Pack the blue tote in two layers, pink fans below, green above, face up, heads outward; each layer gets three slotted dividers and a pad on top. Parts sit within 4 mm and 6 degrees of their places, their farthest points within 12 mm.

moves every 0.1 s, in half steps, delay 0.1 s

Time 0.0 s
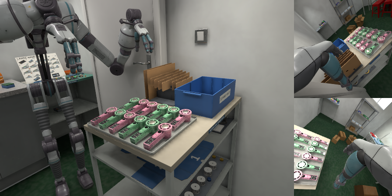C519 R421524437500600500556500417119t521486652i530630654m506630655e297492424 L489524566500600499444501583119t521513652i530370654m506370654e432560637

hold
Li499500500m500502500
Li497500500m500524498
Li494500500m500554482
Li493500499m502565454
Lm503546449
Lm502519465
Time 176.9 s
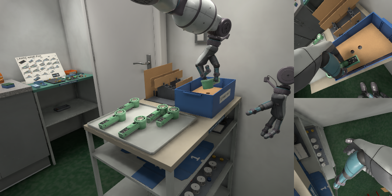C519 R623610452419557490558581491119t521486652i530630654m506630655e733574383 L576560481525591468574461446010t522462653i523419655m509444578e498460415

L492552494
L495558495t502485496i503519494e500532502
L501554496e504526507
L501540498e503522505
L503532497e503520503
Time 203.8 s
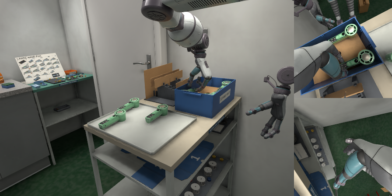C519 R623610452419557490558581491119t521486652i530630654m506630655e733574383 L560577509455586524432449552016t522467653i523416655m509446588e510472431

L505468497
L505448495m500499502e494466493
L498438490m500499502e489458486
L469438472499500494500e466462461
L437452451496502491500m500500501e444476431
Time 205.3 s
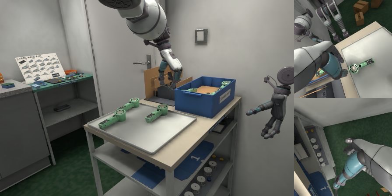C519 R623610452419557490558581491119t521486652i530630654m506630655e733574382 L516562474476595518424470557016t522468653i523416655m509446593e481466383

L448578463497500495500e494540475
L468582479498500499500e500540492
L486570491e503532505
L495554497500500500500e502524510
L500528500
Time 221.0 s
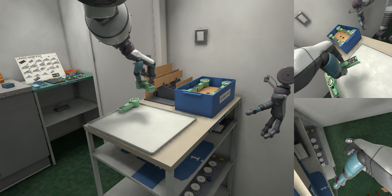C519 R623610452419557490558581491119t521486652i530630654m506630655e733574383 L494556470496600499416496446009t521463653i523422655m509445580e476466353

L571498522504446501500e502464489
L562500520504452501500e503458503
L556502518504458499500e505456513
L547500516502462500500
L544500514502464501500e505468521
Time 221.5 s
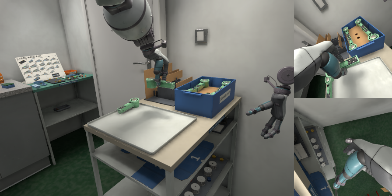C519 R623610452419557490558581491119t521486652i530630654m506630655e733574383 L512556475496600499450497413009t521463653i523422655m509445580e477456353

L546502514502466501500e500498516
L546500514502464500500e496528509
L546496514502462500500e496548507
L549496515502460501500e497554515
L558500517500454502500
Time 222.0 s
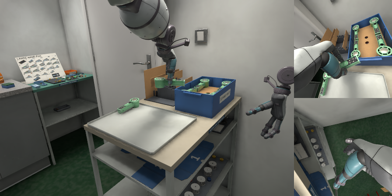C519 R623610452419557490558581491119t521486652i530630654m506630655e733574383 L525556478497600498482498402009t521463653i523422655m509445580e477457357

L567500521500448502500
L576500525503442503500t503483496m500499499
L580500526503436503500e523532612
L584502525500436502500e533528632
L586504525499436502500e546528643
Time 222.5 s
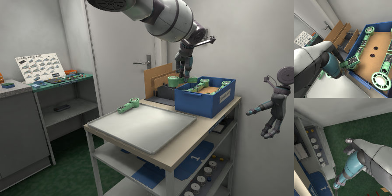C519 R623610452419557490558581491119t521486652i530630654m506630655e733574383 L543556484497600498532499405010t522463653i523422655m509444579e479468375

L582510524499438502500e559532642
L575512523499442504500e564534631
L559518517497456503500e557534602
L541522509497470503500e543530570
L519516504499484502500e523518538
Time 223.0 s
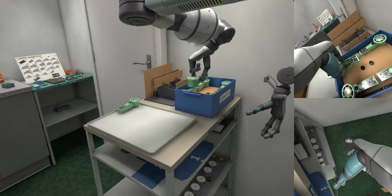C519 R623610452419557490558581491119t521486652i530630654m506630655e733574383 L563559490498600497575499434010t522463653i523422655m509444579e493477408

L506508501e510506514
hold
hold
hold
hold
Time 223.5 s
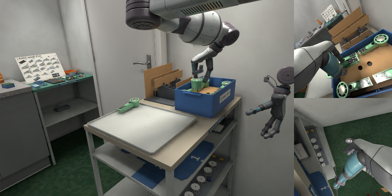C519 R623610452419557490558581491119t521486652i530630654m506630655e733574383 L566561491498600496580500440010t522463653i523422655m509444579e496479412

L500514498497504503500
L499534496493506504500
L499552496495506503500
L498560499e505528505
L497556497e505526503
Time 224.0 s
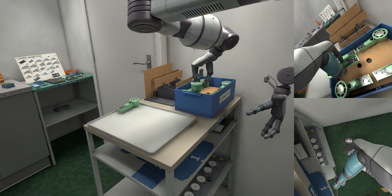C519 R623610452419557490558581491119t521486652i530630654m506630655e733574383 L566567490495600493578499437010t522463653i523422655m509444579e497483413

L498542499e504522501
L498528500e504514501
L502522500
L501512498t501483495i503518494
L500502500
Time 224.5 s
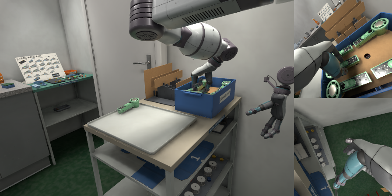C519 R623610452419557490558581491119t521486652i530630654m506630655e733574383 L565579490495600493577499437010t522463653i523422655m509444579e498488414

hold
hold
Lt500487496i502513496
Lt500496499i501505499
Lt500501500i500499500
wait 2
Lt500501500i500499500
Lt500503500i499497500
Lt500504500i499496500
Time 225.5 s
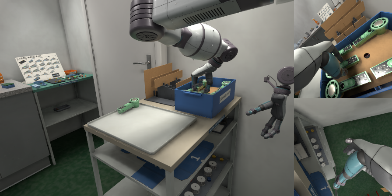C519 R623610452419557490558581491119t521486652i530630654m506630655e733574383 L565579490495600493577499437013t522465653i523419655m509444579e498488414

Lt500503500m500500501
Lt500501500i500499500m500501506
L500496500m500502509
L500480500m500501509
L498460500m500499505
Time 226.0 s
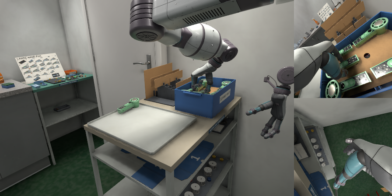C519 R623610452419557490558581491119t521486652i530630654m506630655e733574383 L565579490495600493577499437018t522469653i523416655m509445584e498488414

L490442500m500500503e490464492
L478434501m500500503e481454482
L444442505500498498500e469456458
L411462507m500500502e460464437
L391478508501498498500m500500502e458472426
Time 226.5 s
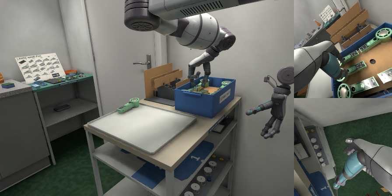C519 R623610452419557490558581491119t521486652i530630654m506630655e733574383 L560565490495600493578499437018t522469653i523416655m509445591e494479409

L389486508501500498500e460480425
L389490510501500498500e464484428
L389492510501498498500e472488433
L389494510503498497500e477490438
L389498510e480492443
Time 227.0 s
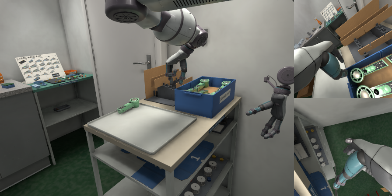C519 R623610452419557490558581491119t521486652i530630654m506630655e733574383 L530561493498600494578498438018t522469653i523416655m509445593e484474390

L389504508e482496449
L389502510503498497500e485498454
L391506509e488500460
L389508510e492502467
L391516509502498500500e494506475
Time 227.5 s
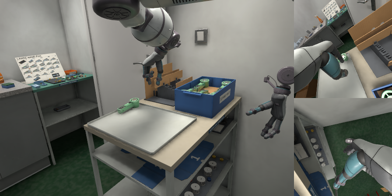C519 R623610452419557490558581491119t521486652i530630654m506630655e733574383 L500561496500600495579497439017t522469653i523416655m509445593e480472377

L393526507503498497500e495512481
L399538508e497518488
L405548508e501524498
L426564507502500500500e504532507
L448572506e507536511
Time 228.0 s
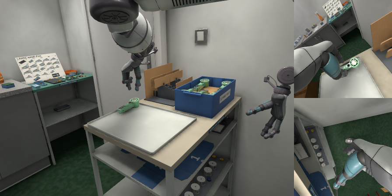C519 R623610452419557490558581491119t521486652i530630654m506630655e733574383 L472569498502600496579496439017t522469653i523416655m509445593e479476374

L474568502e507534511
L492552502502498501500e504526509
L502530500
hold
hold
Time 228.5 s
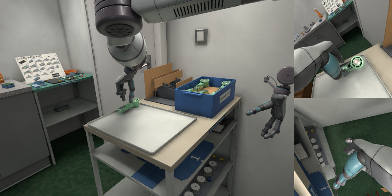C519 R623610452419557490558581491119t521486652i530630654m506630655e733574383 L464584499503600497580496440017t522469653i523416655m509445593e480483376

hold
hold
hold
L500518502500502500500
L502536501
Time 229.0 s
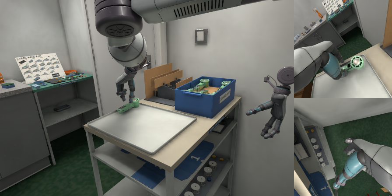C519 R623610452419557490558581491119t521486652i530630654m506630655e733574383 L464584499502600497580496440017t522469653i523416655m509445593e480483376

L502546500
L500538500
L500522500
hold
L500500500
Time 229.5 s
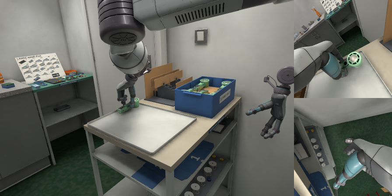C519 R623610452419557490558581491119t521486652i530630654m506630655e733574383 L464593499503600497579496439017t522469653i523416655m509445593e482488378

L500500500
Lt499498500i500502500
Lt499495500i500506500
hold
Lt500496500i501506500
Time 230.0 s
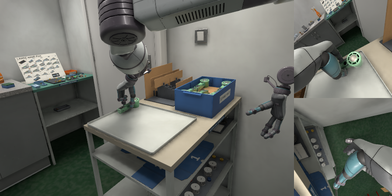C519 R623610452419557490558581491119t521486652i530630654m506630655e733574383 L465593499502600497579496439014t521467653i523418655m509445593e482489378

Li501504499
Lt501491498i502510497m500500497
Lt502485496i503516495m500501496
Lt502482495i502517495m500501496
L500496500t502482495i502518495m500500496
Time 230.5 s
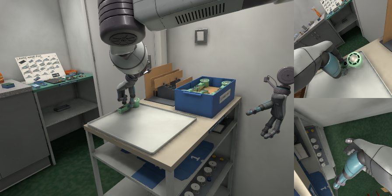C519 R623610452419557490558581491119t521486652i530630654m506630655e733574383 L464593499502600497579496439010t521464653i524422655m509446591e482489378

L500478500m500500496e498482499
L500456500m500500496e494472493
L502430501m500500496e493462487
L510414500e492458483
L524398505m500500496e492452483
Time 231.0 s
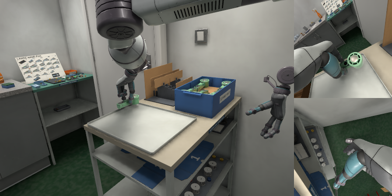C519 R623610452419557490558581491119t521486652i530630654m506630655e733574383 L465585499502600497579497439009t521464653i523422655m509446584e481484376

L541398507e493454489
L564410509500500498500m500499497e496460499
L581420514e500464508
L596440516e505474519
L605454518501500498500e507480529
